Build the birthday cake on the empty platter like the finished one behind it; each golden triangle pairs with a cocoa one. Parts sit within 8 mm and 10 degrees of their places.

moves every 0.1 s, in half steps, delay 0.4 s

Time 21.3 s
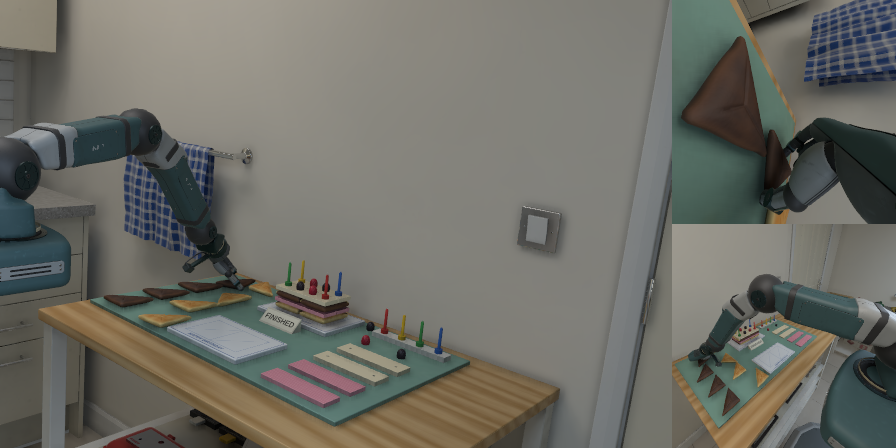C511 R447638710561577518473499596035t515512625i515582626m506544571e400534616

Rm500500503
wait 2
R501498502499504506500t500504500i500496500
R502498503498506508500
R504500502498506508500t500504500i500496500
R502502499499502503500t500501500i500499500
R500500500m500500498
R500498500
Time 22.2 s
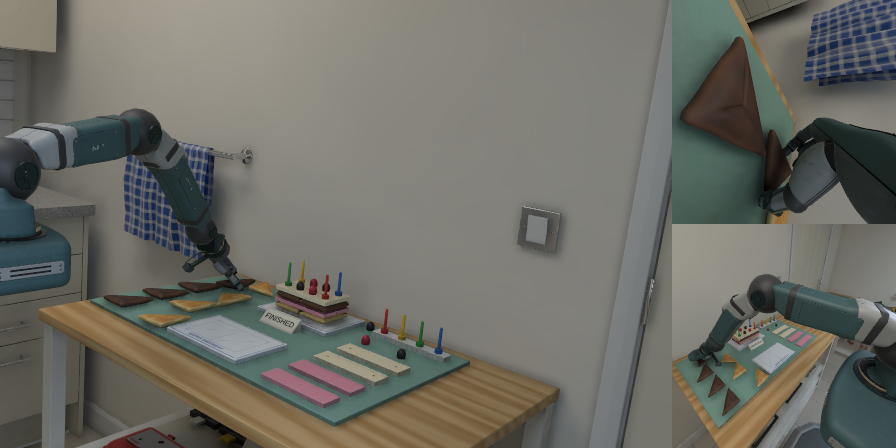C511 R447638710560578517474499597038t515511625i515583626m506544574e400534616

R500488500t500502500i500498500m500500498
R501474497499502503500m500500498
R501452490497510511500i500498500
R502438480495518522500t500502500i500498500
R504444472493526530500t500504500i500495500m500500503
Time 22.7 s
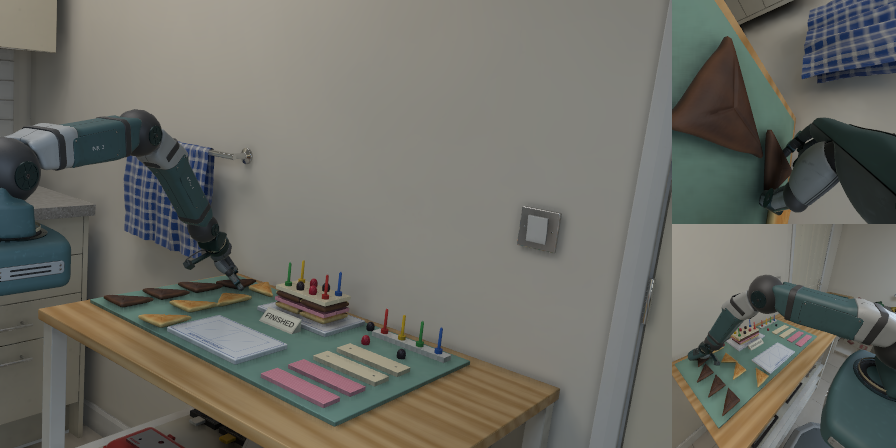C511 R447638710558580515476499597036t515512625i515582626m506544573e400534616

R504472476495520522500t500504500i500495500
R504494491t500504500i500494500
R502502499499502503500t500504500i500494500
Rt500504500i500493500
Rt500505500i500493500
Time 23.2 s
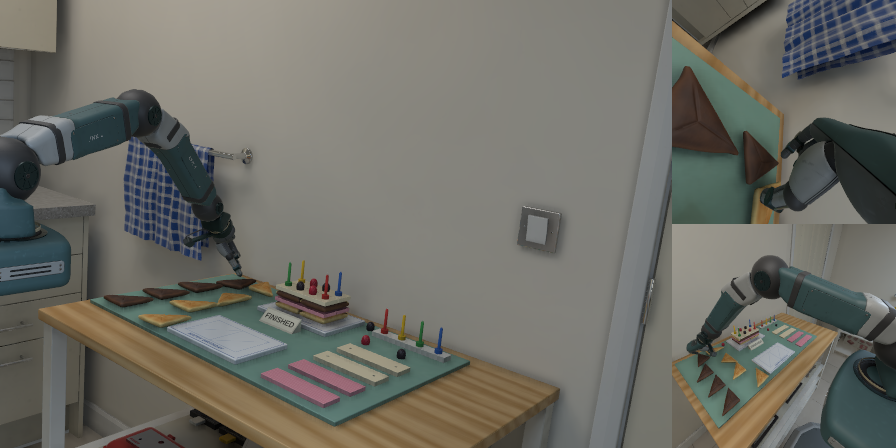C511 R447625705545589504490500600030t515515625i515577626m506544572e400522612

Rt500505500i500493500
R500500500t500505500i500493500
Rt500505500i500493500
Rt500505500i501493500
Rt500506500i501493500
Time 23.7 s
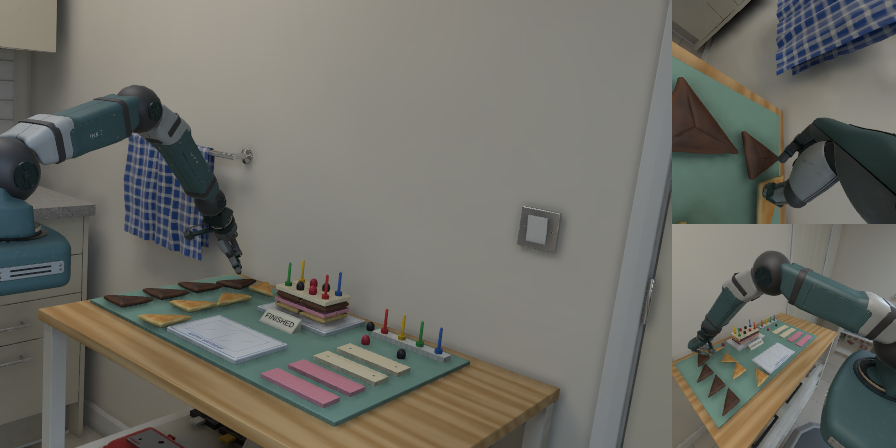C511 R447626705543590503492500600021t515521625i515569626m506544574e400522612

Rt500506500i501493500
Rt500506499i501493499
Rt500506500i501494499
Rt499505500
R499502503501498497500t500492500i499512500
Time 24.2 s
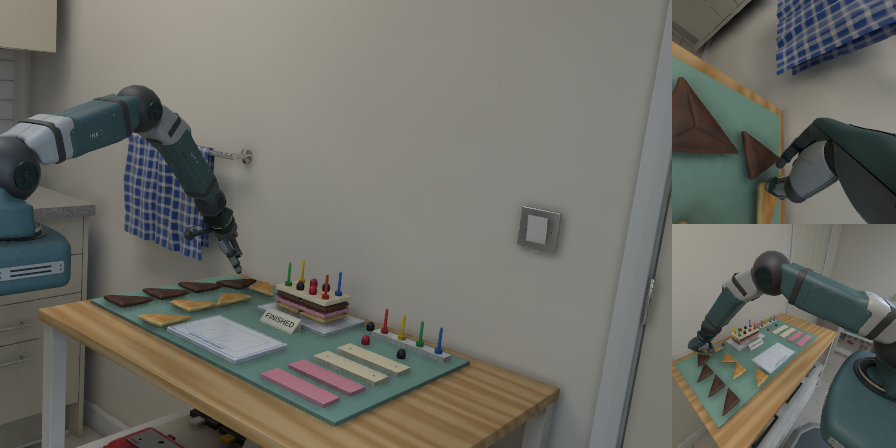C511 R447626705543590503492500600008t515528625i516559626m506544574e400522612

R500508507501494494500t500479499i498526500
R500516512503490489500t500471499i498531500
R500524519504486483500t500478500i499524500
R499524522503484482500i500515499
R499520517502486485500
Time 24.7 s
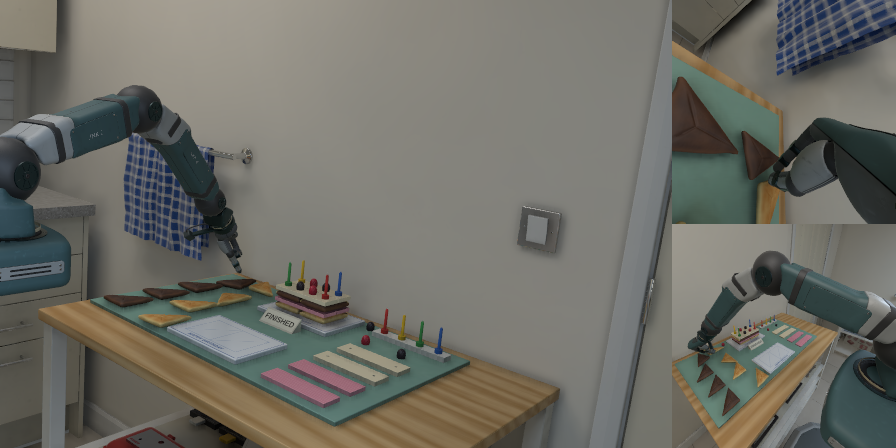C511 R447626705544589504491500600004t515531625i516557626m506544574e400523613

R499514510503492489500i500503500
R499506506
hold
hold
R499500498500500500500
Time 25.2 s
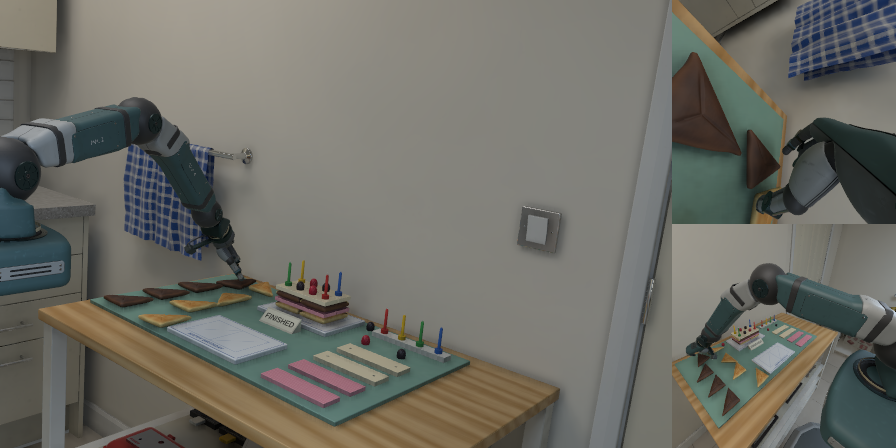C511 R448631710555583512479500598046t515505625i515588625m506544574e400529615

R500506500
R500518500
R500528500
R500526500
R500520500
R500514500
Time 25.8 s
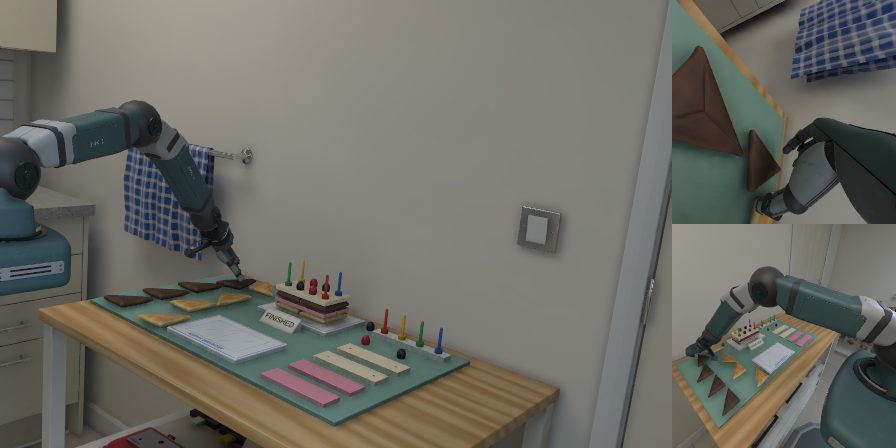C511 R448633711556582513478499598046t515505625i515588626m506544574e400531615

R500508500
hold
hold
Rt500504500i500497500
R500498500
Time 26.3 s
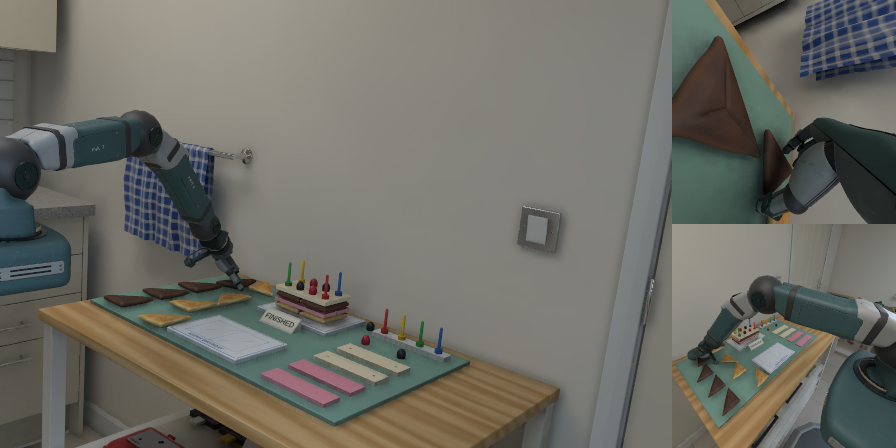C511 R448638711556582513478499598046t515505625i515588626m506544574e400535616

Ri500497500
Rt500503500i500496500
Rt500503500
Rt500503500i500496500
Rt500503500i500496500
Rt500503500i500496500
R500498500t500501500i500499500
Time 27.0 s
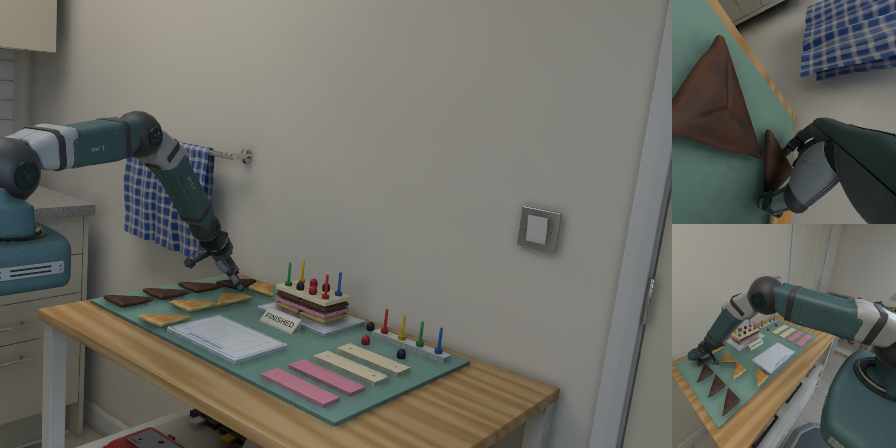C511 R448638710556582513478499598038t515510625i515583626m506544574e400535616

R500486500m500500498
R501472497499502503500t500502500i500498500
R502450487497510511500m500500498
R503436477496520524500
R503442467493532535500m500500499
R505460459490540541500
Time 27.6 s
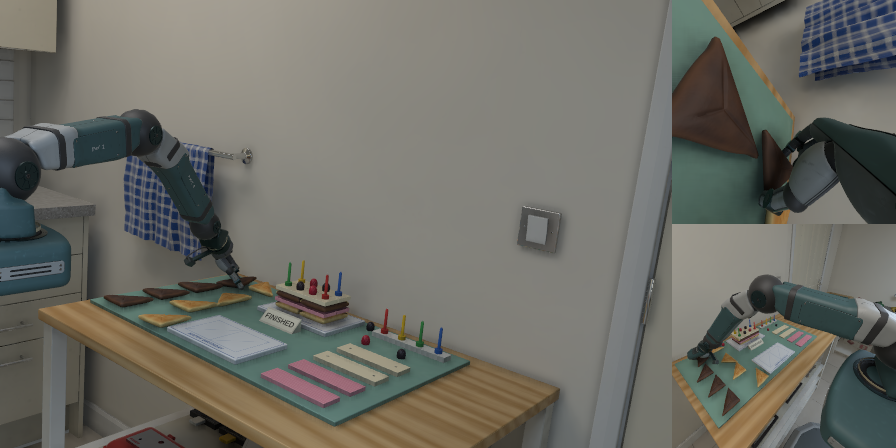C511 R448636710556582513478499598037t515511625i515581626m506544573e400534616

R507474458487542541500
R507482458488544538500
R508486455488546538500
R508490455487548536500
R506492456488550533500
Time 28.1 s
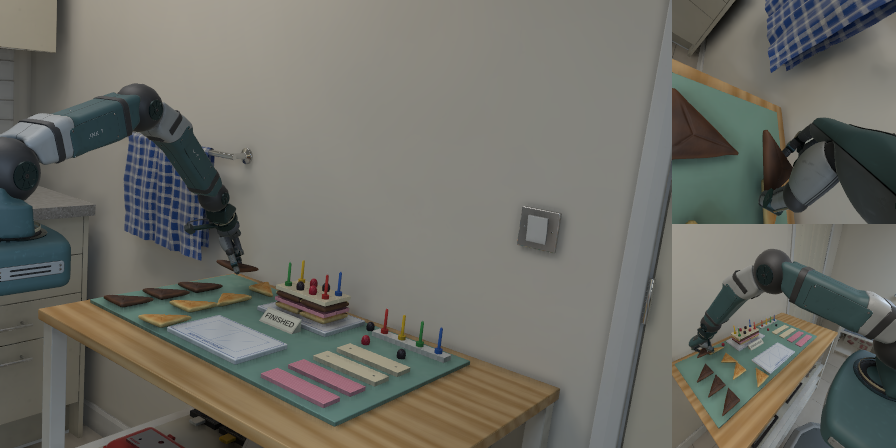C511 R447624702532595496504503600036t515511625i515581626m506544571e401521612

R508496455487550532500
R507498454486550530500t500502500
R507500454485552528500
R507500454485552526500
R504500453484552524500
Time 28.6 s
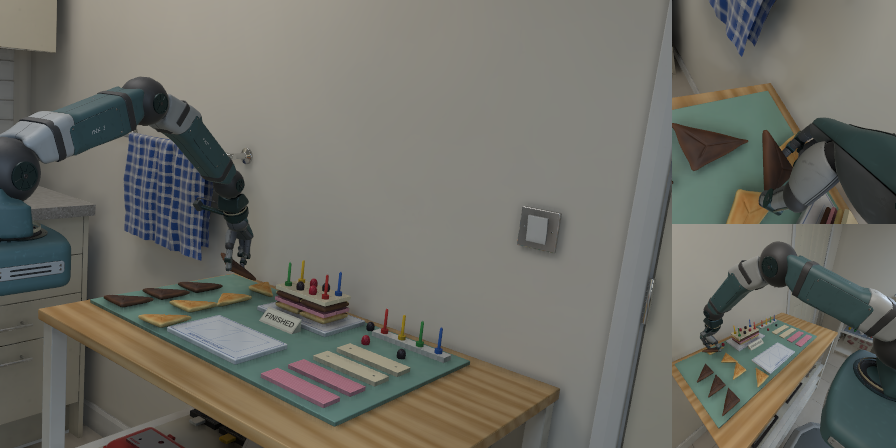C511 R448621688489597478547524585036t515511625i515581626m506544571e405517608

R504502453483552522500
R506502452480554521500
R504504453479554520500
R503504451480554517500
R503504451479552515500
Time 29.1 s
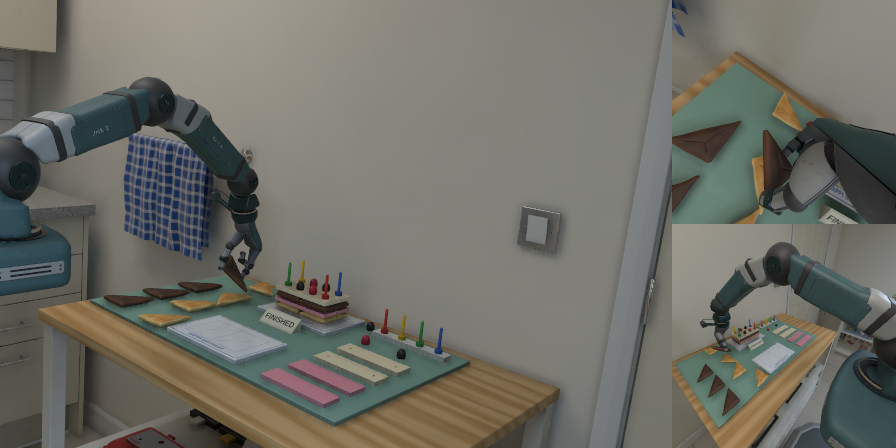C511 R448621676456587479572548549036t515512625i515581626m506544571e409517605

R500504451476554515500
R500506451475554513500
R498506452474552511500
R498506452473552510500
R498506452470552509500
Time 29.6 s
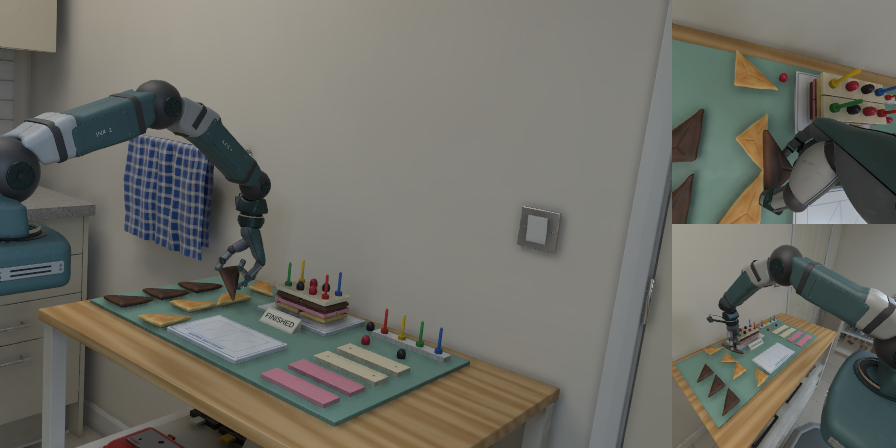C511 R448621664436576489577564504036t515512625i515581626m506544571e413518603

R497506453469552507500
R497506453468550505500
R495506454467548504500
R495506454464548503500
R495508454462548500500
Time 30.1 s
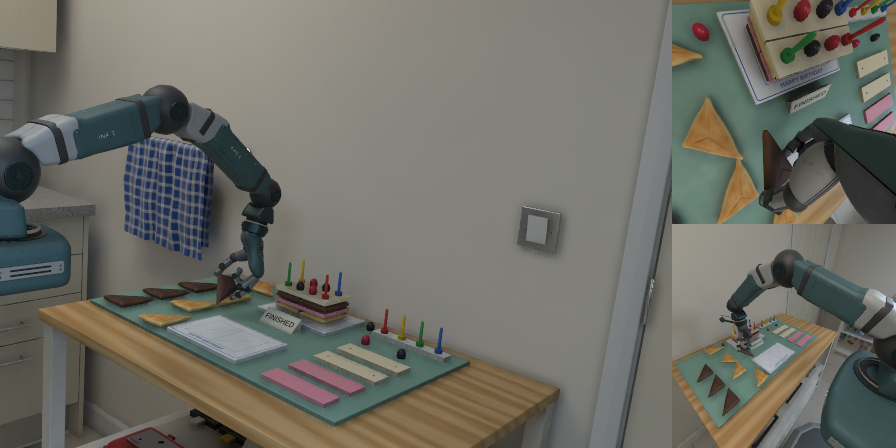C511 R447623651429570505559564451036t515512625i515581626m506544571e417520601

R495508454460546499500
R493506455460544499500
R494508456458542497500
R496510460460536496500
R496510463463532497500
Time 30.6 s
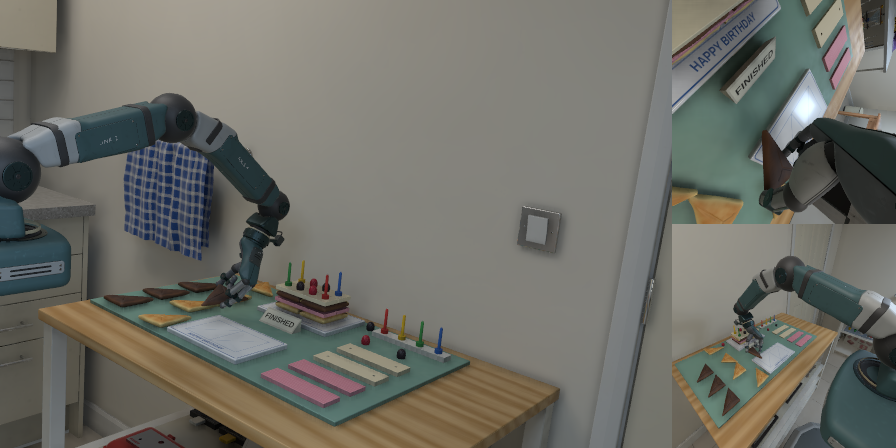C511 R447625637433573514522538410035t515512625i515581626m506544571e421525599

R497510472472524496500
R497510480479516496500
R498506492488508500500
R498502497496502500500
R500500500
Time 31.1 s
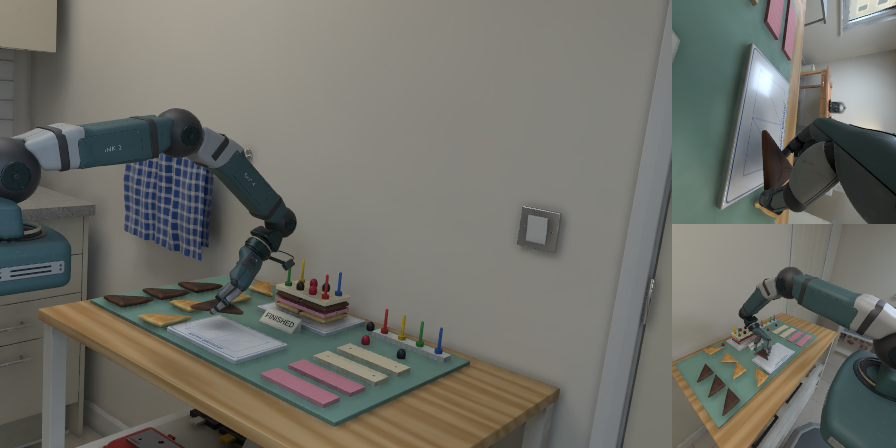C511 R446628626440580509491504401035t515512625i515581626m506544571e425532598

hold
R500502500
R503510501
R502520499
R502524499
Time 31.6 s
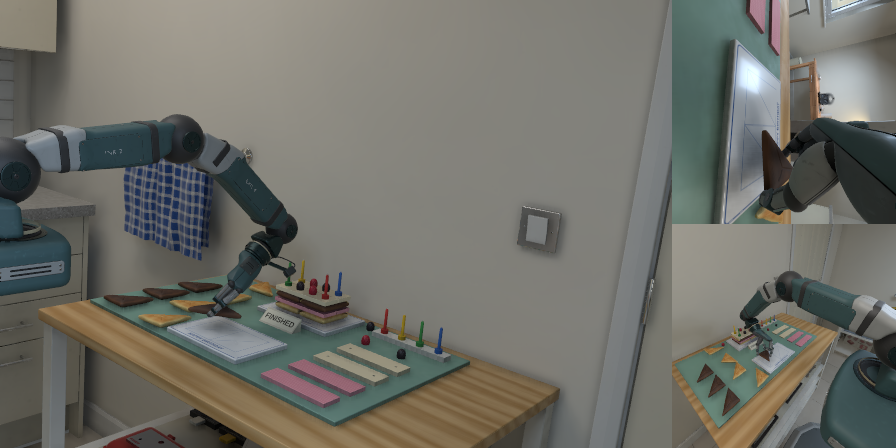C511 R446629624441580507487499401035t515512625i515581626m506544571e425534598

R502522499
R500516500
R500512500
R500508500
R500504500
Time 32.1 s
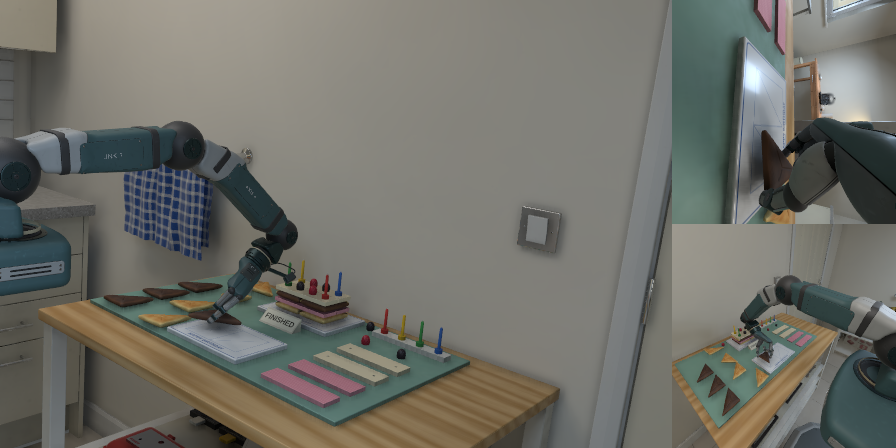C511 R446633624441580507487499401035t515512625i515581626m506544571e426537598

R500502500
hold
hold
hold
R500500500500500500500t500501500i500499500
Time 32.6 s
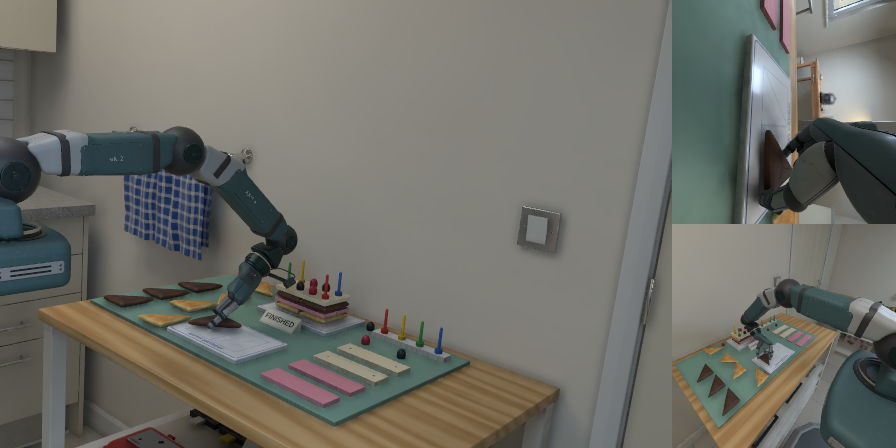C511 R446635624441580507487499401035t515512625i515581626m506544571e426540599

Rt500499500i500501500
Rt500496500i500504500
hold
Rt500498500i500504500
R502498499t500499500m500500502
R502492499
R500484500m500500502
R499478498
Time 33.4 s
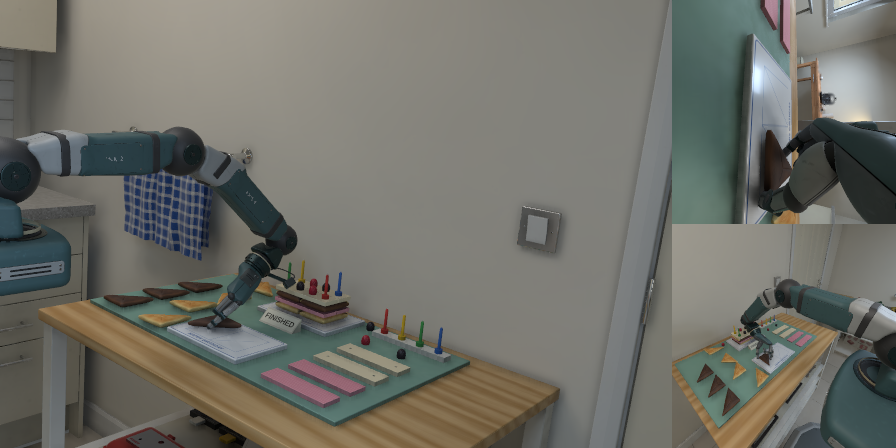C511 R446635625441580507487499401041t515509625i515584626m506544571e426540599

R499476498m500500501
R500478500
R500484500
R500492500
hold
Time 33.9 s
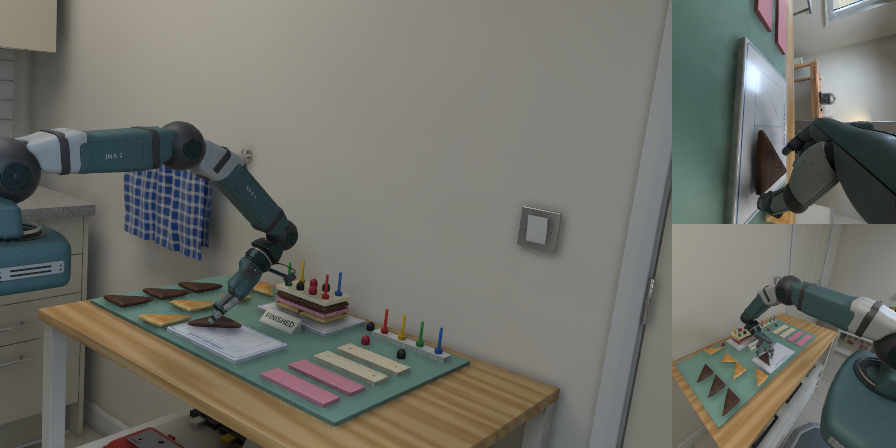C511 R446631624441580507487499401042t515508625i515586626m506544574e426536598

hold
hold
R501488513508496498500t500501500i500499500
R504476530517490494500m500500499
R508472551527482490500i500500499m501500500
R511478568537474487500i500499500m500500499
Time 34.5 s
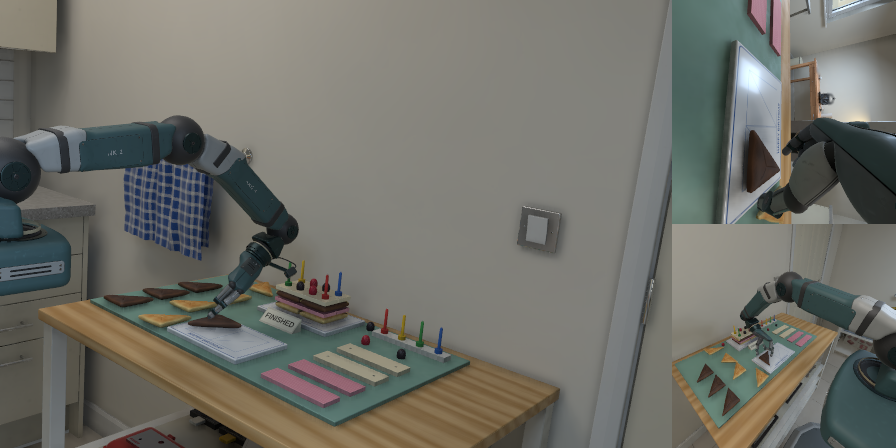C511 R447629624441580507487499401042t515508625i515586626m506544574e425534598

R515484582544468484500t500499500i500501500m500500501
R519486592547464481500t500500499i500500501
R519490596547462478500i500500499
R519494596547462478500i500499500
R521496595546460476500
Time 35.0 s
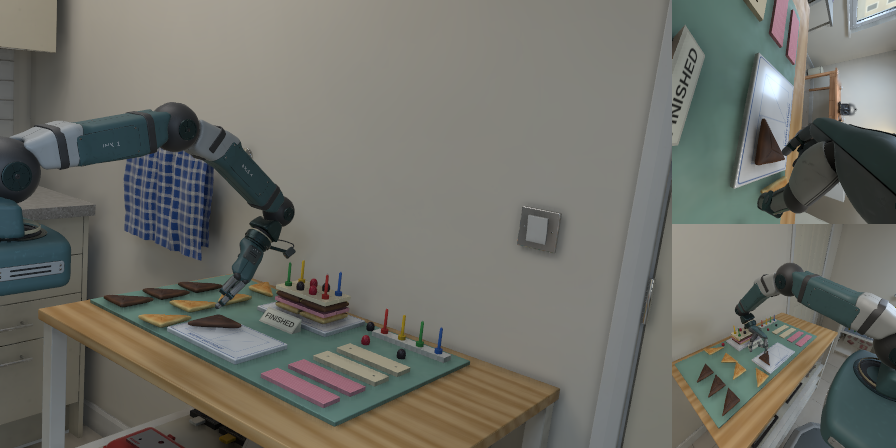C511 R449624638445582517504523403041t515509625i515585625m506544573e420525600

R521498595545460474500
R519500596543460471500t500500501
R519502596542460469500
R517504597541460468500
R519506599540460466500
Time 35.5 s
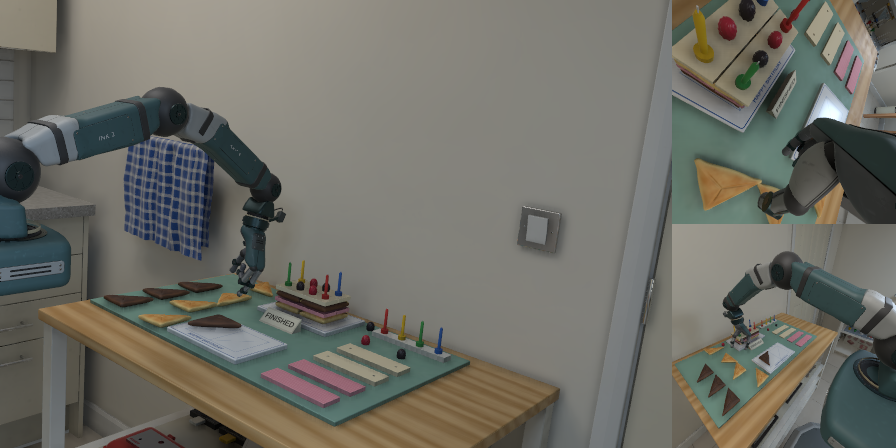C511 R454622664452581534544556430041t515509624i515585626m506544574e414521603

R520510601538462463500
R520514598537464461500
R518518590534468463500
R514522580530472465500
R512526561523480472500
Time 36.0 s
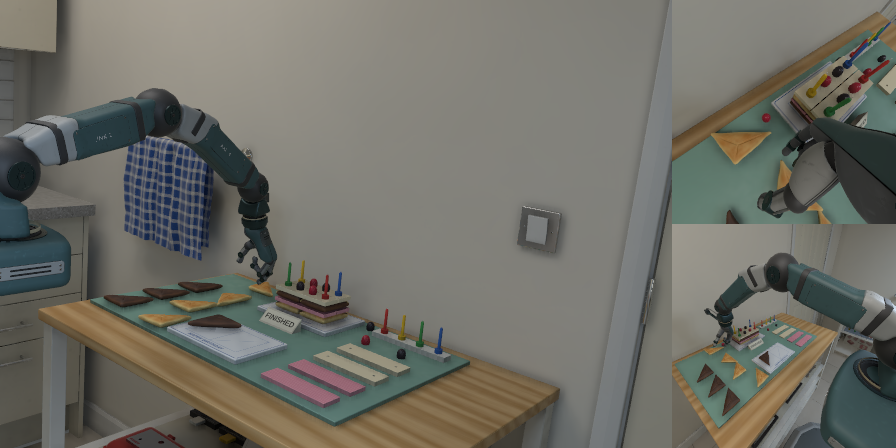C511 R458622689458579545577557471041t515509625i515585626m506544574e412523606

R508528540515486482500
R504520518508494490500
hold
hold
hold
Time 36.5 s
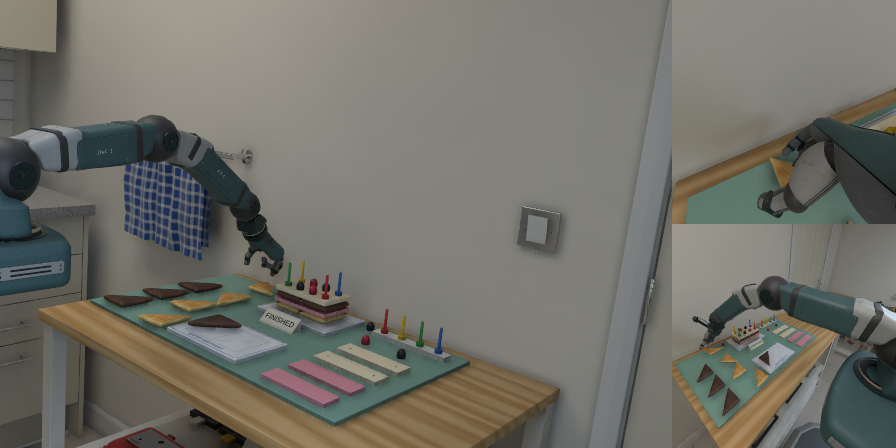C511 R463627713469576557595531511041t515509625i515585626m506544574e410540611

R502514499
R501526497
R501530497
R502524499
R500516500
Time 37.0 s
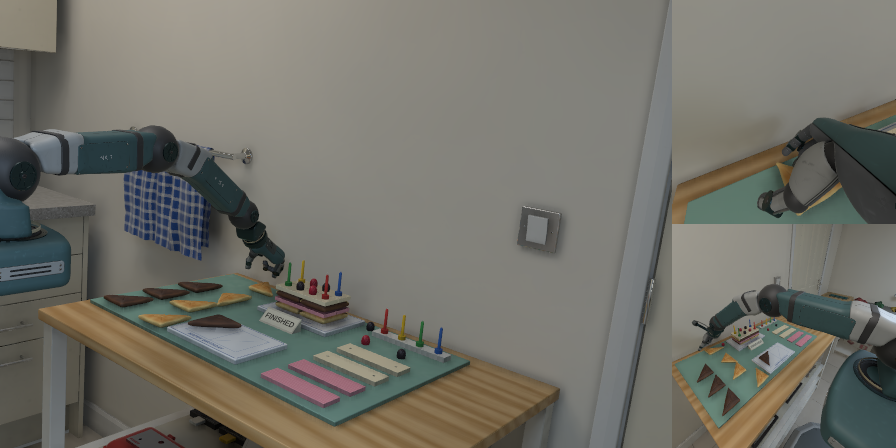C511 R463629715470576558595528513041t515509625i515585626m506544574e410542611

R499510498
R493502500
R485500498500498500500
R478498499
R473500498500496500500
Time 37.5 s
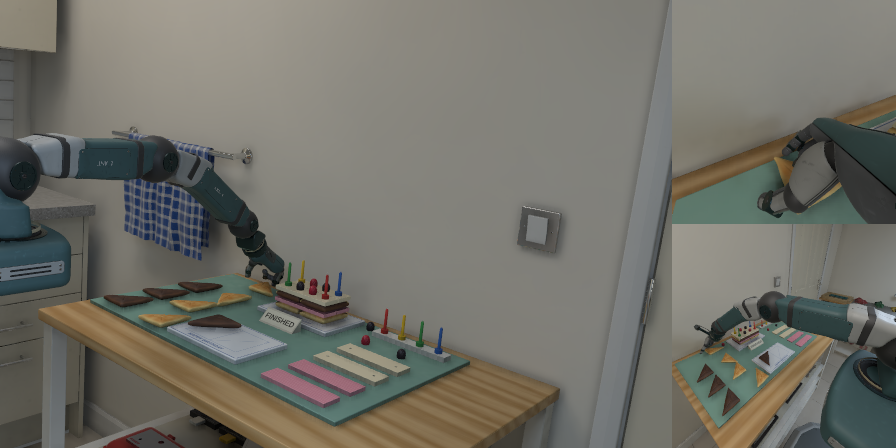C511 R463636714470576558595528513041t515509625i515585626m506544574e410547612

R470500497
R471500494500496500500
R472498493
R473500491500496500500
R474500488
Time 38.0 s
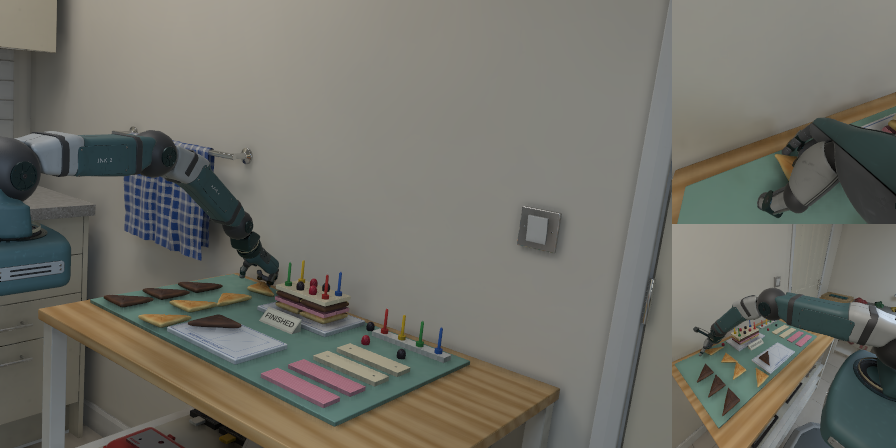C511 R458636714469576557595528515041t515509625i515585626m506544574e408542612

R474500485
R476500484500498500500
R477500481
R480500482
R484500482
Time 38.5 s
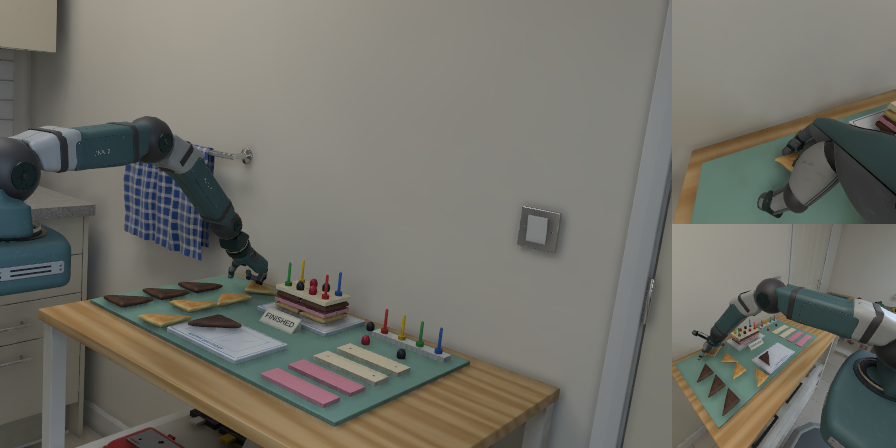C511 R451636711468576557595528517041t515509625i515585626m506544574e406535613

R489500486
R492500491
R496496498
R502490503
R502482503
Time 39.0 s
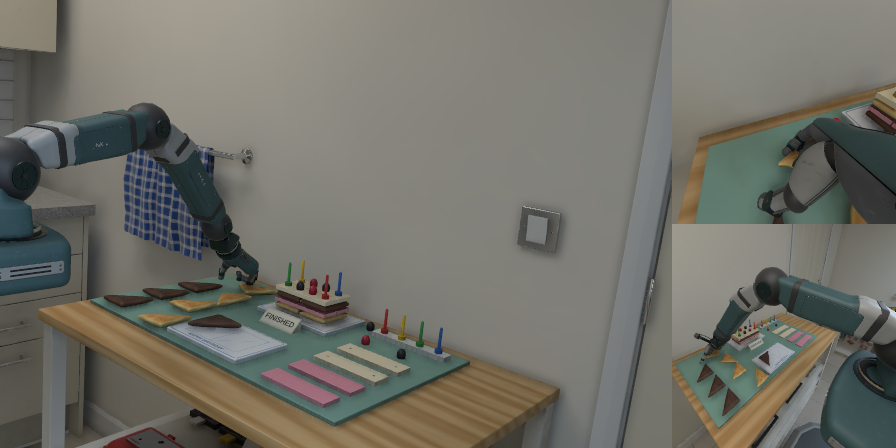C511 R445636706467576557594527518041t515509625i515585626m506544574e405529612

R501474502
R500474500
R500478500
R500488500
hold
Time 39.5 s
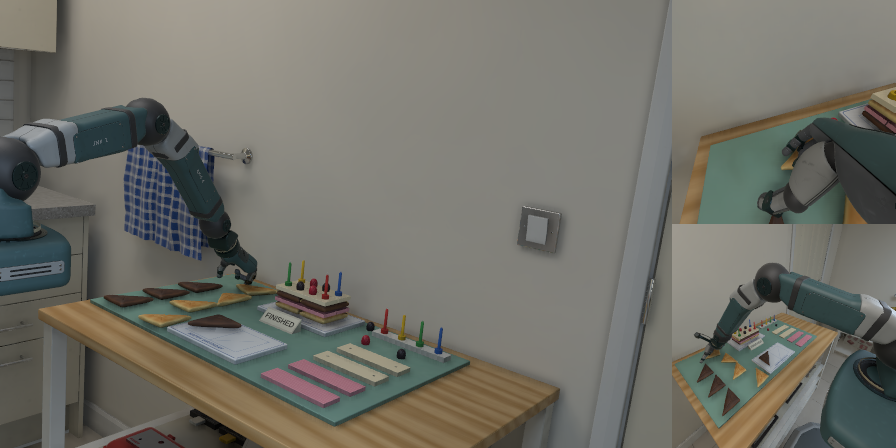C511 R445633706467576557594528518041t515509625i515585626m506544574e404526611

hold
R493488488i500501500
R486476473
R479466454
R471460438
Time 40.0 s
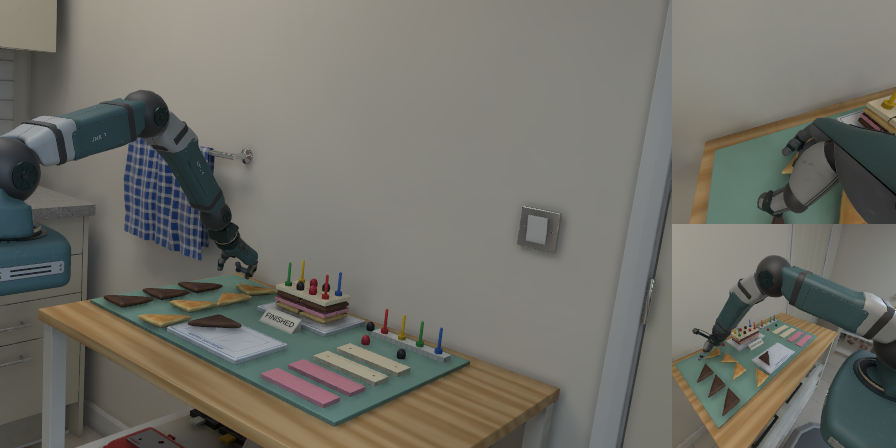C511 R445629706467576557594528518041t515509625i515585626m506544574e404524611

R465454428
R461452421
R459452417498500501500
R456452417
R455452415498502501500
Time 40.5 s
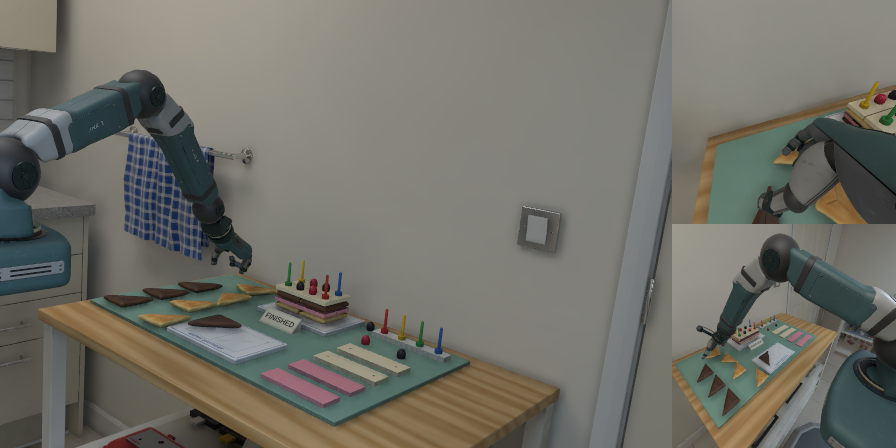C511 R441623697467576557594527518041t515509625i515585626m506544574e402512607

R458452416
R458452416
R456456417
R459460422
R464466430498502501500
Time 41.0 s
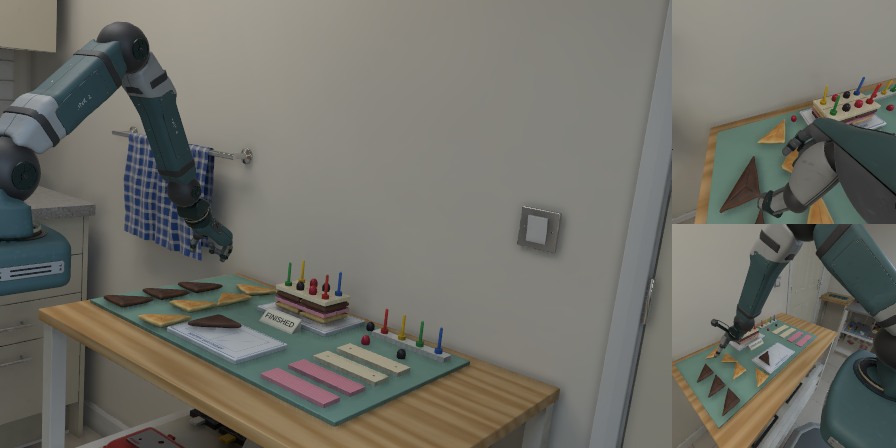C511 R429608672468576557595527517041t515509625i515585626m506544574e394487590

R471476445
R479486461
R488494481500500500500
hold
R498500501
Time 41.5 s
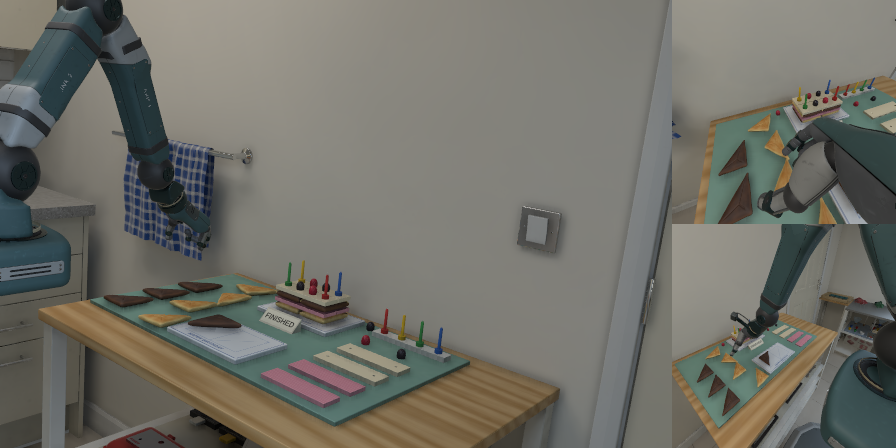C511 R419597650469576557595527516041t515509625i515585626m506544574e386474575

hold
hold
B499500505
B496500515
B493500527
R497498499 B491500538
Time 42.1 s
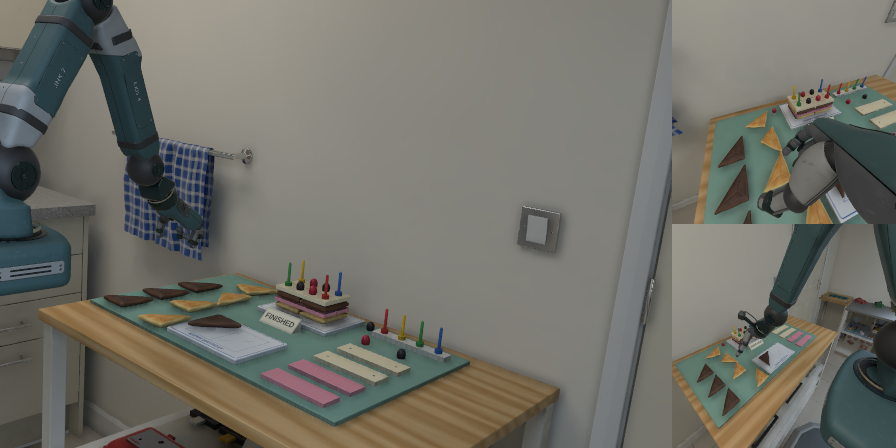C511 R417596647469576557595528516041t515509625i515585626m506544574e385473573

B489500547
B487499555
R498500501 B485499563
R497500499 B483499569
B482499573
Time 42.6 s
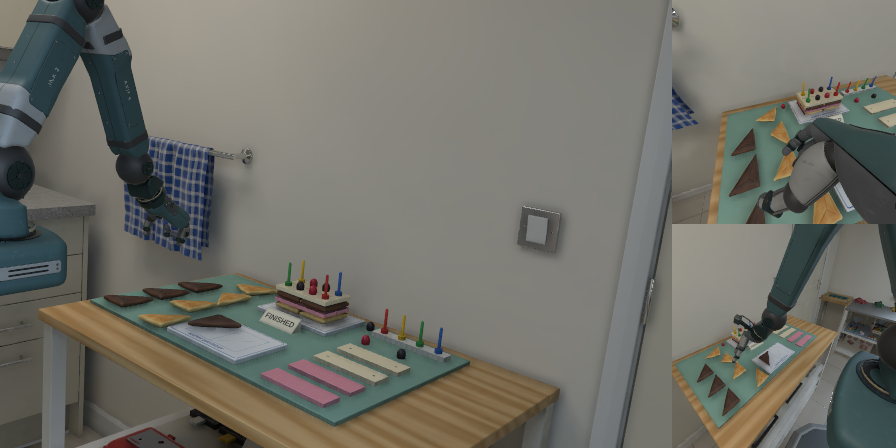C511 R404596650463576554593528524041t515509625i515585626m506544574e377473573

R500500500500500500500 B481499577
B481499579
B481498580
B481498579
B481499575
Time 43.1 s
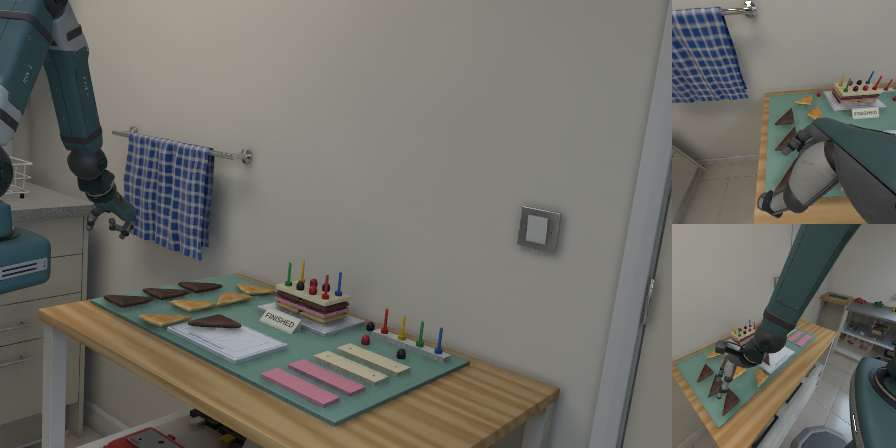C511 R367596651451576543584528547041t515509625i515585626m506544574e360473570

B483499570
B484499565
R500500500 B486499559
B488499550
B490499541
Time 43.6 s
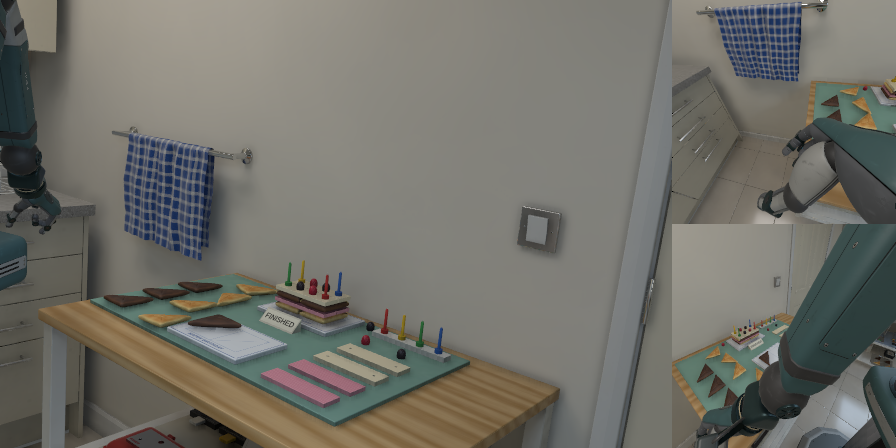C511 R325596640441576527567528569041t515509625i515585626m506544574e342473561

R501500502 B492499531
R501500502 B495499521
R501500502 B497500510
B494500502
R503500501 B483500499
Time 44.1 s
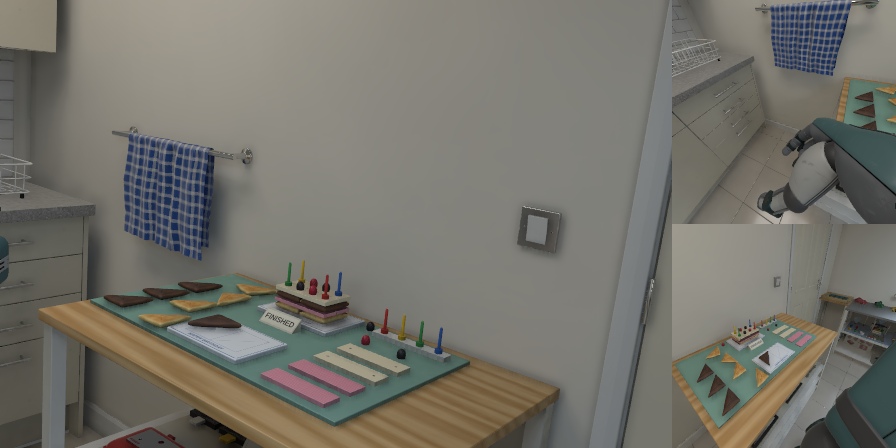C511 R301596627437576516553528580041t515509625i515585626m506544574e333473554

B468500499
B454500499
B446500499
B444500499
B446500499
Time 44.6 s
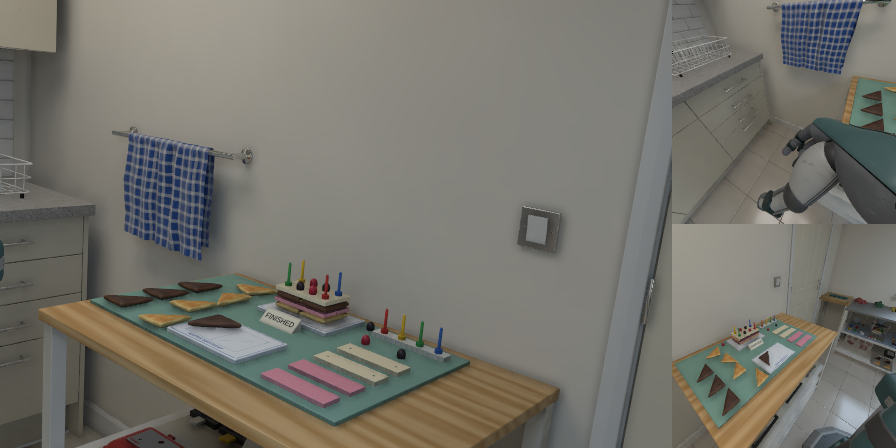C511 R297596620436576513550528582041t515509625i515585626m506544574e332473545

B453500500
B465500500
B481500500
B494500498
B501500492
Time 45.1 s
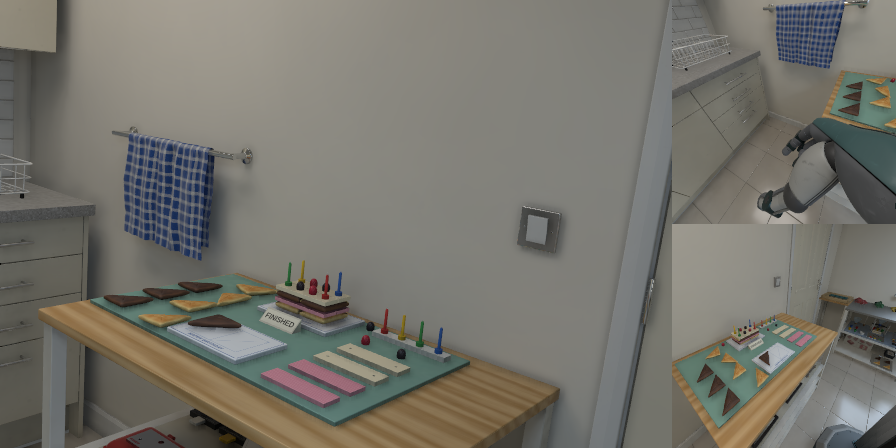C511 R301596591436576513550527582041t515509625i515585626m506544574e336473516

B501500481
B500500470
B500500460
R501500502 B500500450
B500500441
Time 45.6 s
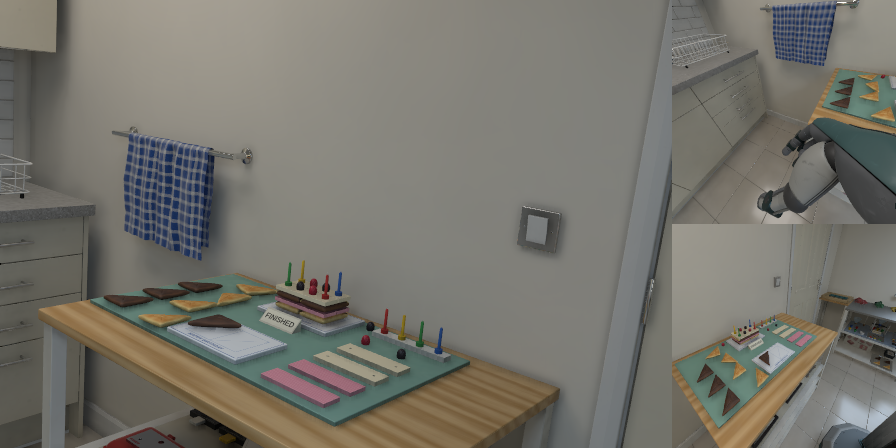C511 R304596585436576514551528581041t515509625i515585626m506544574e338473512

R503500501 B500500434
B500500429
B500500425
B500500423
R502500499 B500500421
